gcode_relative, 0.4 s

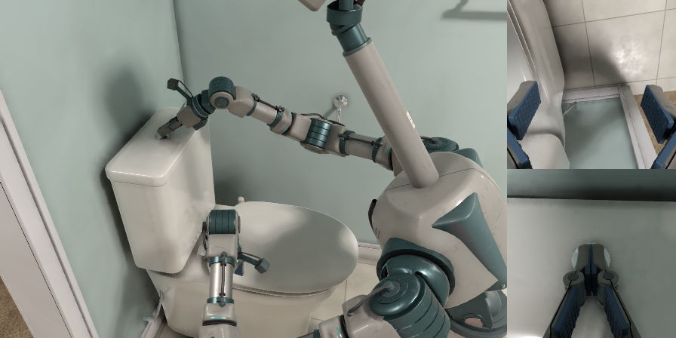R 856 -138 815, 79 22 -57, 27 -96 -1, 0. L 537 104 550, 0 0 -100, 0 100 0, 96. Base. Camera 161 719 1411, 36 -74 -57, -91 -42 -3

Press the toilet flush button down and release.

T1 G91 G1 X0.0 Y0.4 Z33.1 A-0.2 B0.0 C0.5 S15.0
T2 G91 G1 X0.6 Y0.1 Z-0.7
M100 (base) -0.4 0.0 0.0
